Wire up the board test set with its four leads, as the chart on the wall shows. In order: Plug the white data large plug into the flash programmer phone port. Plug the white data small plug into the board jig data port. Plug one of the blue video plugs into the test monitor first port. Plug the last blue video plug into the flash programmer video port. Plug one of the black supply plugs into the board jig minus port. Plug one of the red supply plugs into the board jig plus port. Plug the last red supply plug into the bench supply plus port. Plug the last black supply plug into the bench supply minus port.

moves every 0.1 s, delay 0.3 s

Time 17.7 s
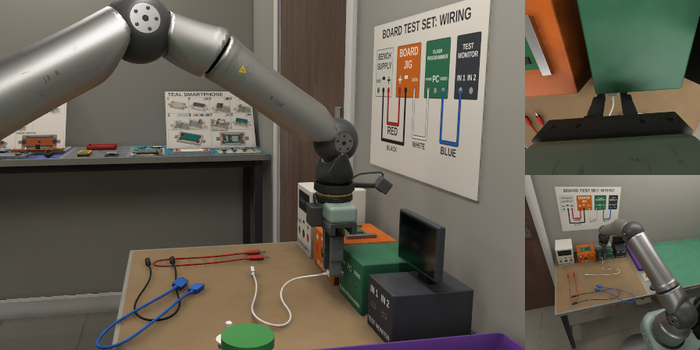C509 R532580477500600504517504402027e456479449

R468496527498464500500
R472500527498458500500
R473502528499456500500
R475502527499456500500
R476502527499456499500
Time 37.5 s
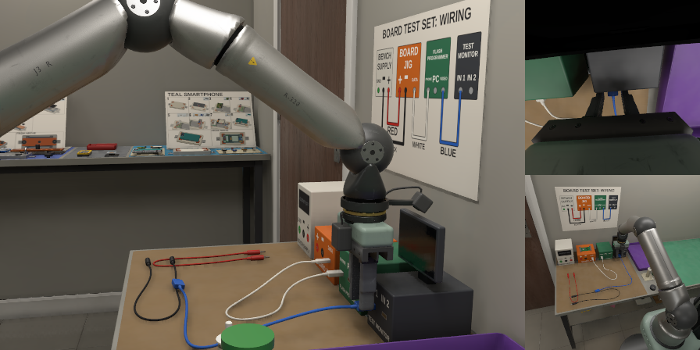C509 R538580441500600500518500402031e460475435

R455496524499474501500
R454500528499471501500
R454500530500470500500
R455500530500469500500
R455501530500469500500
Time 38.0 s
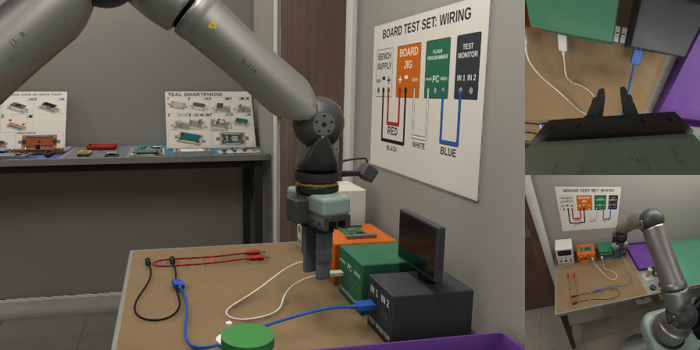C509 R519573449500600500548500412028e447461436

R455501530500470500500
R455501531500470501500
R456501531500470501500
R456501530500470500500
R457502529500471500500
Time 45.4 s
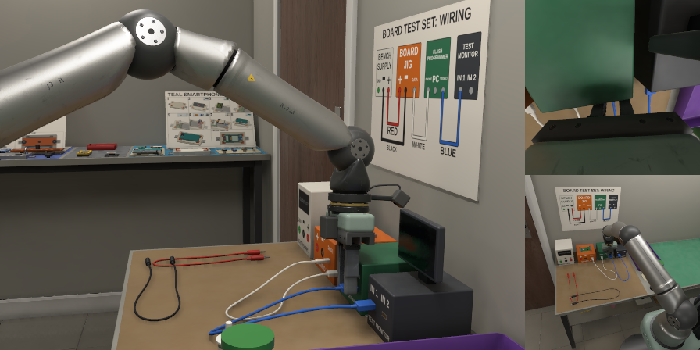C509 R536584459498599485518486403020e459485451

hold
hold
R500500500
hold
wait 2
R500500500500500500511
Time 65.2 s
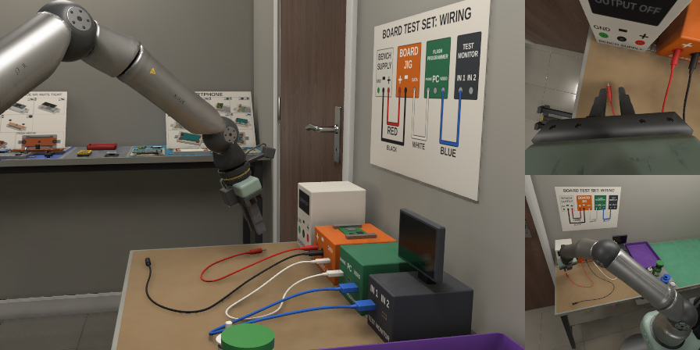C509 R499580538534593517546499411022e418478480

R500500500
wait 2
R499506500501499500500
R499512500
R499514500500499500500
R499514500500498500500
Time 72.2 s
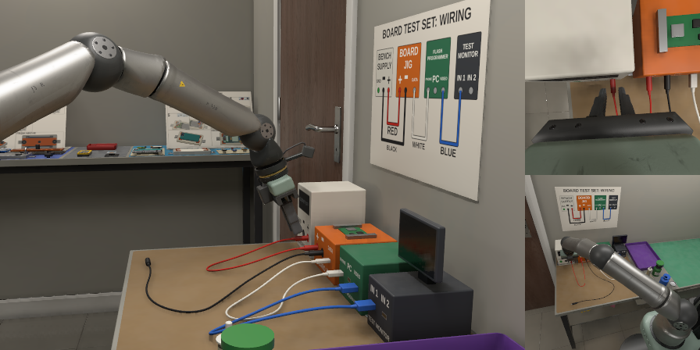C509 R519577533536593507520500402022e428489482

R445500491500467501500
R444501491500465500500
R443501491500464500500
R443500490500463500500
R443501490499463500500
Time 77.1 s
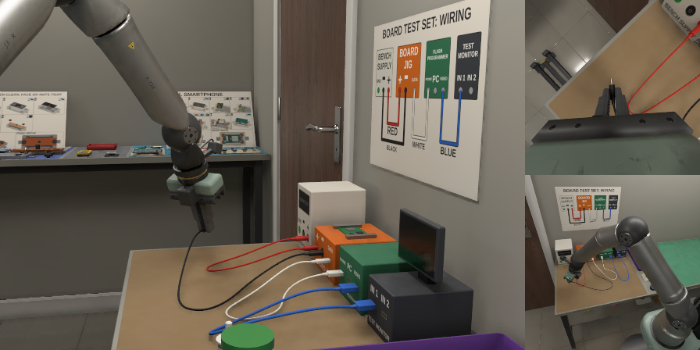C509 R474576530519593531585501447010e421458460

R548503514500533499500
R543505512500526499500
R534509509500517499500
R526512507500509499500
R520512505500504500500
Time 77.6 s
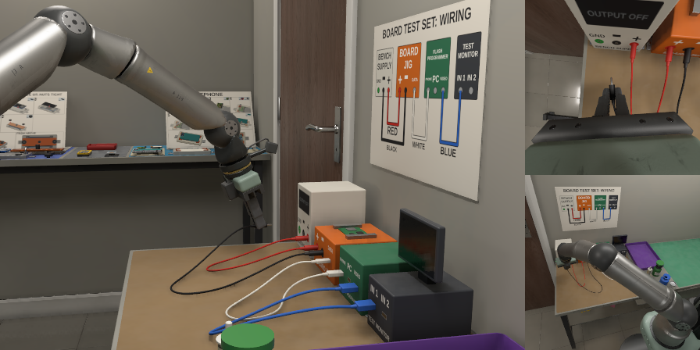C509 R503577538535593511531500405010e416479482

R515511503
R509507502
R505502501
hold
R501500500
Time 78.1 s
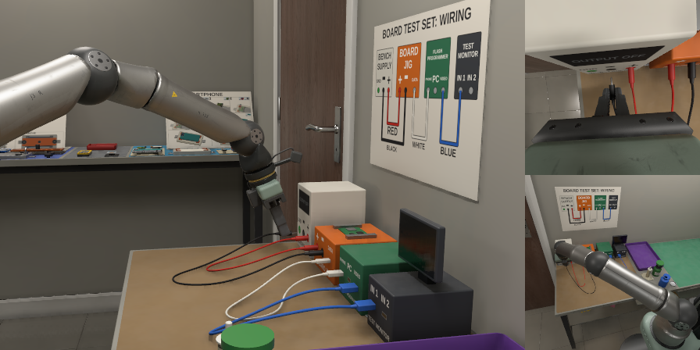C509 R515583541536593506518499402010e425496487

hold
hold
R502500500501500499500
R504500500501501498500
R505500500
R506500500500500499500
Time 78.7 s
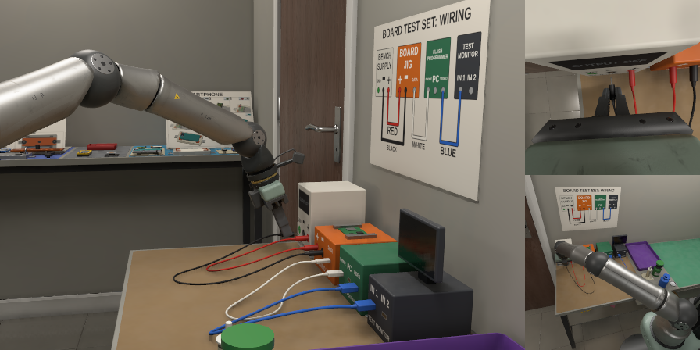C509 R516583542537593507519500402010e426497487

R507500500
R507500501
R509500502
R511500502
R511500502
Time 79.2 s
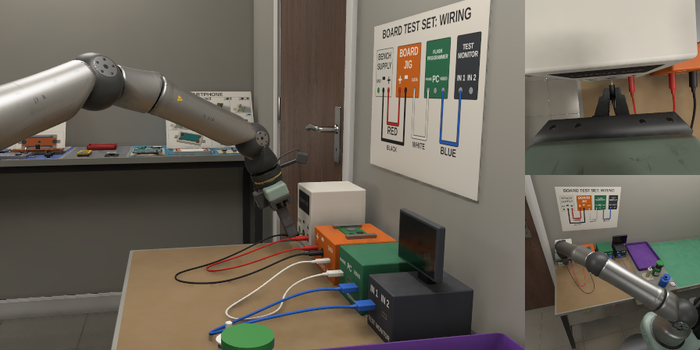C509 R519583542538592507518500402010e428498486

R512500502
R510500502
hold
R505500501
R502500500
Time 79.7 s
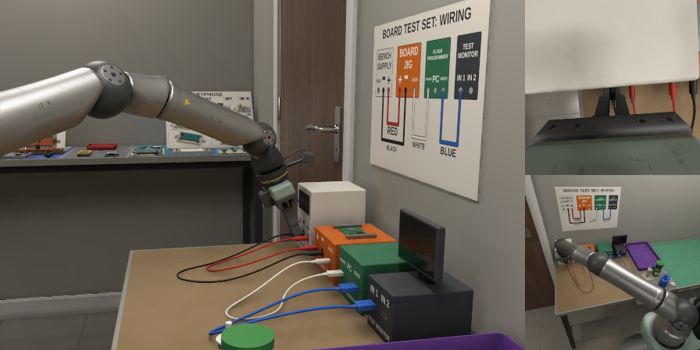C509 R521583542537593506518500402010e431502486

R500500500
R499500500
hold
hold
R499500499500500500510
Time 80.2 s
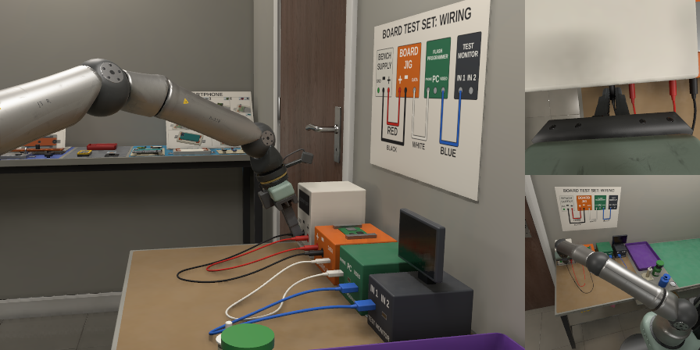C509 R521583542538592507518500402010e430501486

R499500499500500500506
hold
hold
R500499500500500500506
R500496500
R497490500
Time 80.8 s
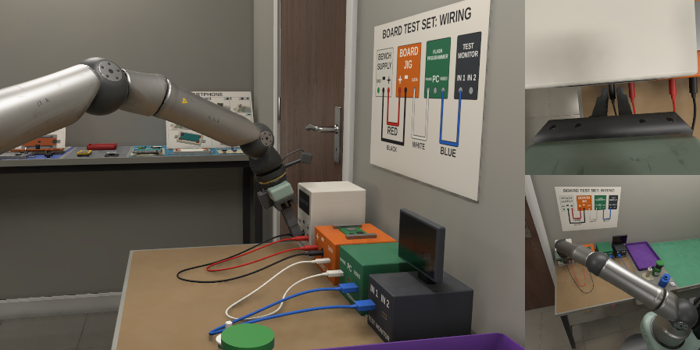C509 R521583542538592507518500402016e430500486

R494481499
R488473495500500501511
R481468489499500503500
R474466484499500505520e479464492
R471466478498500507500
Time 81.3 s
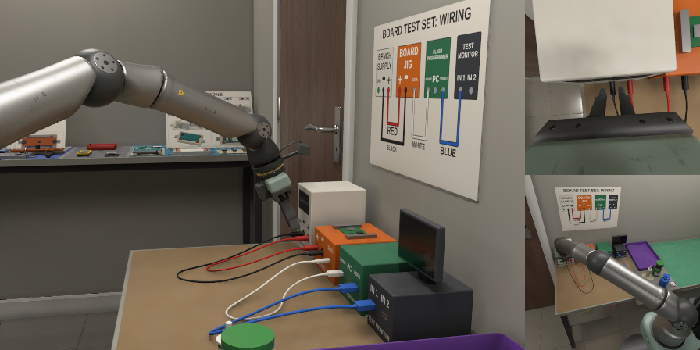C509 R519577542538592507518500402033e428497486

R468467474498500508519
R468467474498500508500
R472472478498500507508
R480481484498500506500
R489489490499501504500
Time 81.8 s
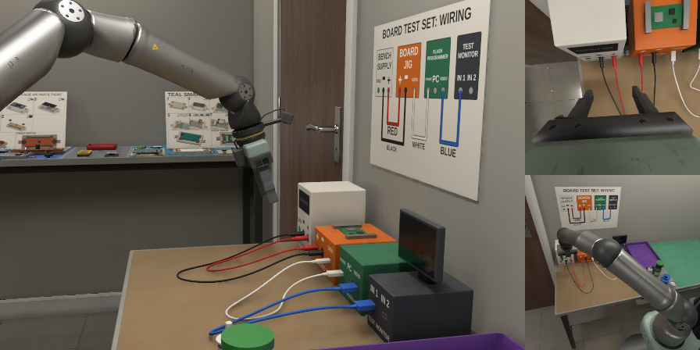C509 R503558531528596506518501402072e417476480

hold
hold
hold
hold
hold
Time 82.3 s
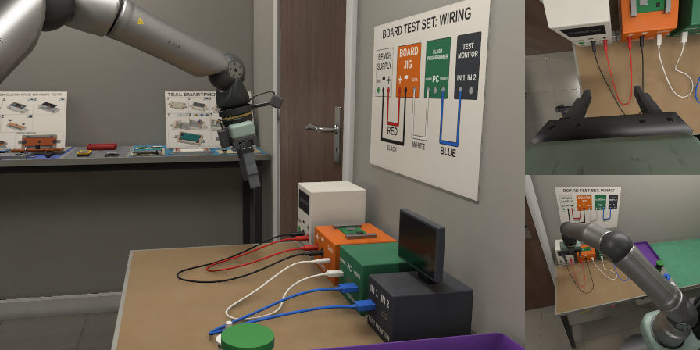C509 R496550525521598504518501402080e412466473

hold
hold
hold
hold
hold
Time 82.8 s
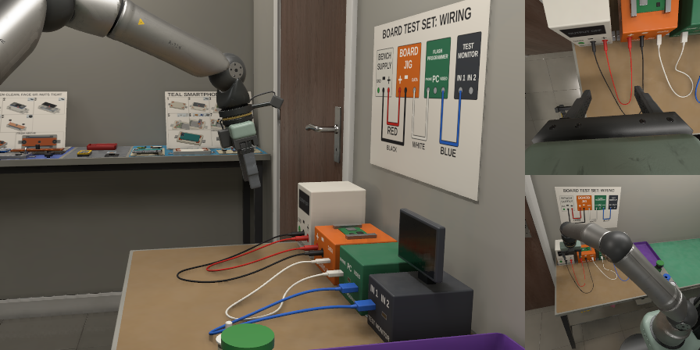C509 R496550525521598504518500402080e412466473

hold
hold
hold
hold
hold
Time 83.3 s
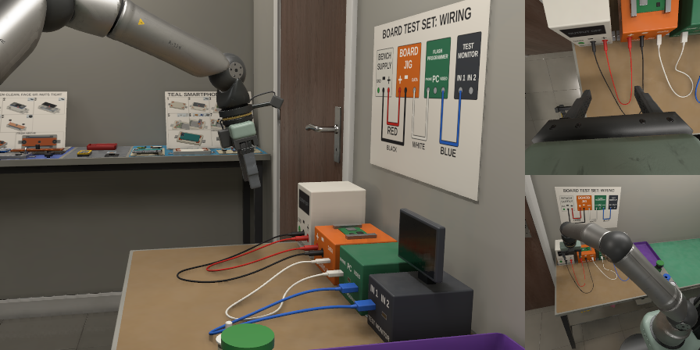C509 R496550525521598504518500402080e413466473

done
